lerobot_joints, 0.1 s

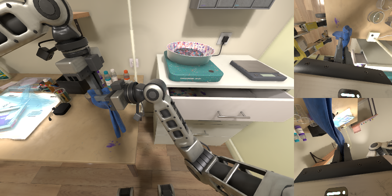R joints 26 -4 -35 115 46 -69 170, 392 149 1029, 25 92 -29, -94 31 17, 7. L joints 94 43 -72 109 104 -102 144, 392 139 1061, -4 -13 -99, 97 -26 0, 5. Torso joints 397. Base. Camera 122 -5 1274, 72 -5 -70, -7 -100 0
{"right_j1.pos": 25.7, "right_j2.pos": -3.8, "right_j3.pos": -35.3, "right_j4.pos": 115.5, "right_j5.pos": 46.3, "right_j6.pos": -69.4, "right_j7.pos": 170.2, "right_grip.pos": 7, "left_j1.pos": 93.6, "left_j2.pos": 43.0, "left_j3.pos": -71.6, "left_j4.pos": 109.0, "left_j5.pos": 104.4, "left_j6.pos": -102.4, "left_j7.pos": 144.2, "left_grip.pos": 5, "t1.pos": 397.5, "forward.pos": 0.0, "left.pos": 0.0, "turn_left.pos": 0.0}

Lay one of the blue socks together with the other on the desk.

{"right_j1.pos": 25.8, "right_j2.pos": -3.7, "right_j3.pos": -35.1, "right_j4.pos": 115.3, "right_j5.pos": 46.4, "right_j6.pos": -69.4, "right_j7.pos": 170.2, "right_grip.pos": 6, "left_j1.pos": 93.7, "left_j2.pos": 43.0, "left_j3.pos": -71.6, "left_j4.pos": 109.1, "left_j5.pos": 104.7, "left_j6.pos": -102.6, "left_j7.pos": 144.2, "left_grip.pos": 0, "t1.pos": 397.5, "forward.pos": 0.0, "left.pos": 0.0, "turn_left.pos": 0.0}
